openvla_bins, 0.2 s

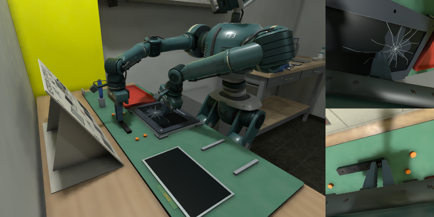R -181 35 781, -2 91 41, -54 -36 76, 12. L 7 18 820, -25 68 69, -49 -71 51, 0. Base. Camera 392, 2 -91 -41

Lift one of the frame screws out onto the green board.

128 128 128 128 128 128 50 128 128 128 128 128 128 0 128 128 128
